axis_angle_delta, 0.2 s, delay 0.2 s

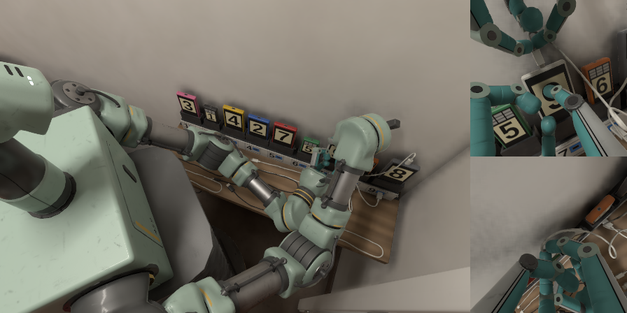R 640 11 1030, 41 38 -83, -55 -62 -56, 13, tips 0 28 101, 7 0 140, -8 -1 140. L 617 1 962, 91 41 7, 39 -90 17, 10, tips 0 0 148, 16 -10 108, -17 -10 108. Base. Camera 206 -245 1705, 17 45 -88, 90 -44 -5

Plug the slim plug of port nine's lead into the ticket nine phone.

right position: 0.0 -0.1 -1.2; rotation: -0.76 0.65 0.09 0.3; gripper: 0.0; thumb: 0.0 -0.1 -0.2; index: -1.0 0.0 -0.5; middle: 1.0 0.0 -0.5
left position: 0.3 0.3 0.0; rotation: -0.30 -0.16 0.94 0.2; gripper: 1.2; thumb: 0.0 0.5 0.1; index: 0.0 0.0 0.1; middle: 0.0 0.0 0.0
base: 0.0 0.0 0.0
